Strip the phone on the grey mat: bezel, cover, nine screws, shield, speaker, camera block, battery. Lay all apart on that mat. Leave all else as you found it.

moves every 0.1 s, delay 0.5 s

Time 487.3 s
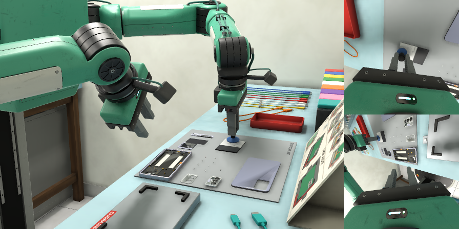C515 R488552427525571566474571435030e393525347 L541574490508597521463523410018e531503569

L500498502
hold
hold
hold
hold
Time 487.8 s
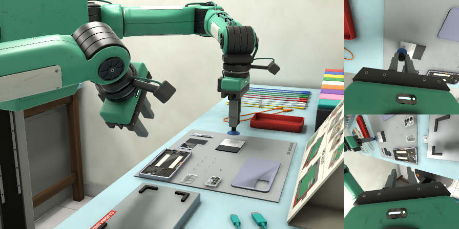C515 R488552427525571566474571435030e393524347 L542570492500600501462501408018e529505581

hold
L499499501
L498499501
hold
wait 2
L502491521
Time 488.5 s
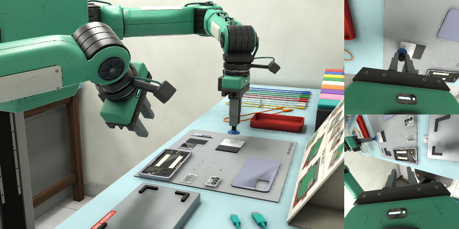C515 R488552427525571566474571434030e393525347 L542570492500600500462500408018e529505583

L505484541
L506484553
L506491554500500501500e483496544
L507497555
L507499555
L506499555
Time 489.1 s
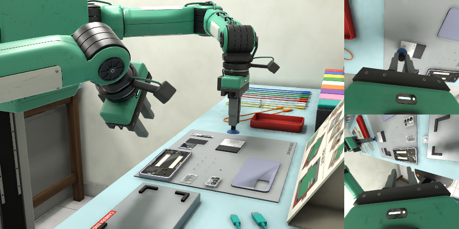C515 R488552427525571566474571435030e393525347 L542569494500600500462501408018e528504585

L506499555
L506499554e473500537
L507499554
L507499554
L506500555
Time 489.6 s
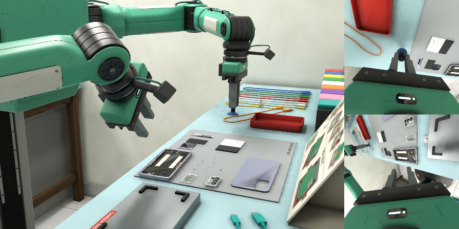C515 R488552427525571566474571435030e393525347 L546565522500600500462499408018e518503610

L506499555
L506500553
L505503546
L504508537
L503513522
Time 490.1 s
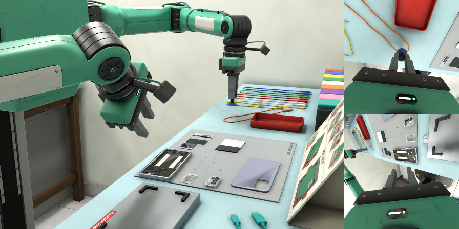C515 R488552427525571566474571435030e393525347 L549565550499600500462499408018e503505631

L501517510
L500519502
L499520500
L498515499
L498509500
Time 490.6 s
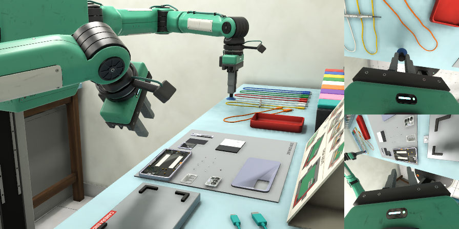C515 R488552428525571566474571434030e393525347 L552566575499600500462499408018e488507643

L499504500
hold
hold
hold
L499500500500500500518
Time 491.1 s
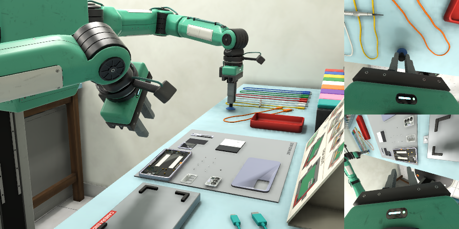C515 R488552428525571566474571434030e393525347 L552576578499600500462500408018e488508643

hold
hold
hold
L499493500
L500485500
L500478499
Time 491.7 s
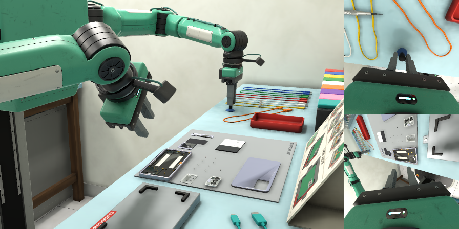C515 R488552427525571566474571434030e393525347 L552577578499600500462500408034e488509643

Re501500500 L499477498e501493499
L498475495
L498471491
L497468486
L496467482
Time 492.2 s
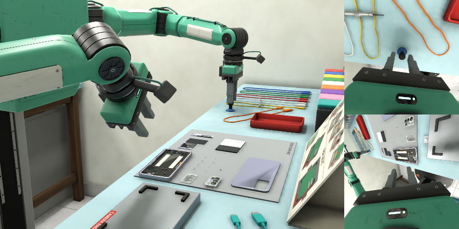C515 R488552428525571566474571434030e393525347 L552574578500600500462500408036e487508643

L497474485
L498486492
hold
hold
hold
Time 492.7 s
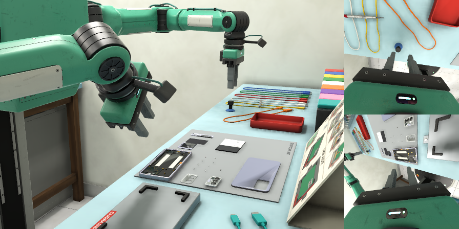C515 R488552428525571566474571434030e393524347 L552561574500600500462500408036e489506642

hold
hold
hold
hold
R499499500
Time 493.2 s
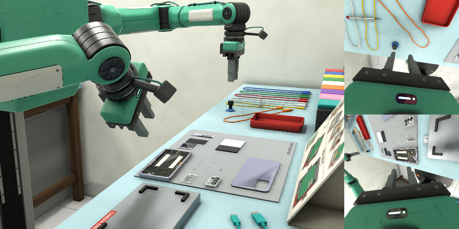C515 R488552428525571566474571434030e393524347 L551555570499600500462500408036e491504641

hold
hold
hold
hold
hold
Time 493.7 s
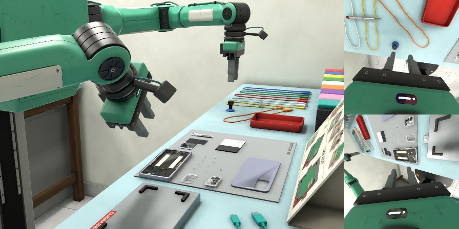C515 R488552428525571566474571434030e393524347 L551555571499600500462500408036e491504641

hold
hold
hold
hold
hold
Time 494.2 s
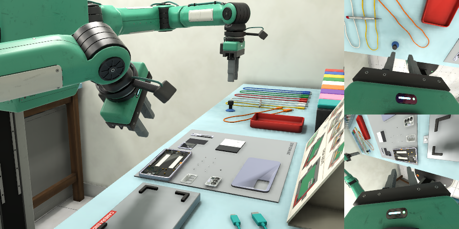C515 R488552428525571566474571434030e393524347 L551555571499600500462500408036e491504641

done
